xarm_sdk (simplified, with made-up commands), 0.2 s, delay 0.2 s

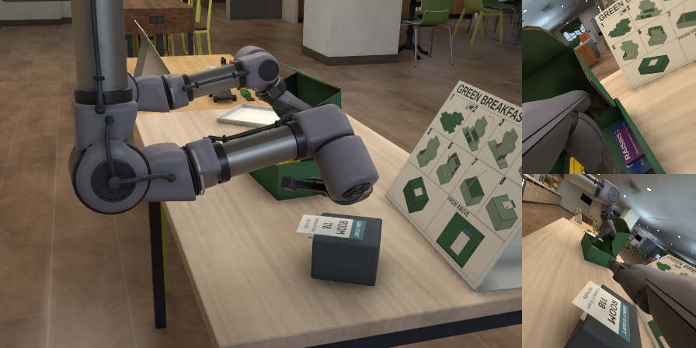R 394 -142 891, 8 27 -96, 50 82 27, 31, tips 55 104 74, 31 145 95, 5 154 102, -20 145 98, -44 119 89. L 492 222 903, 1 -8 -100, -100 -5 0, 96, tips 15 17 121, 26 -109 122, 5 -111 123, -17 -111 119, -40 -104 102. Base. Camera -47 -1008 1345, 32 88 -35, 94 -34 1
right.set_servo_cartesian([394.1, -142.0, 890.8, 164.2, -4.1, 150.0])
right.set_gripper_position(273)
right.move_thumb(55.0, 103.7, 74.4)
right.move_index(30.6, 145.4, 94.6)
right.move_middle(5.0, 153.7, 102.1)
right.move_ring(-20.1, 144.6, 97.8)
right.move_little(-43.6, 119.4, 88.9)
left.set_servo_cartesian([492.5, 222.1, 902.6, -179.9, -4.8, -87.4])
left.set_gripper_position(850)
left.move_thumb(14.8, 16.7, 120.9)
left.move_index(26.4, -109.4, 122.4)
left.move_middle(5.0, -110.6, 123.4)
left.move_ring(-16.6, -110.8, 119.5)
left.move_little(-40.2, -104.3, 101.7)
base.move(0.0, 0.0, 0.0)

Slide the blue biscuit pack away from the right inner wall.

right.set_gripper_position(268)
right.move_thumb(55.4, 104.0, 75.0)
right.move_index(30.3, 145.7, 94.7)
right.move_middle(5.0, 152.9, 102.8)
right.move_ring(-20.4, 145.2, 97.1)
right.move_little(-43.8, 122.1, 85.1)
left.set_servo_cartesian([503.3, 220.8, 871.0, -179.9, -4.8, -87.4])
left.move_thumb(14.8, 15.9, 120.8)
left.move_index(26.0, -109.7, 122.3)
left.move_middle(5.0, -109.7, 123.4)
left.move_ring(-16.9, -109.9, 119.4)
left.move_little(-40.6, -106.8, 99.8)
base.move(0.0, 0.1, 0.0)
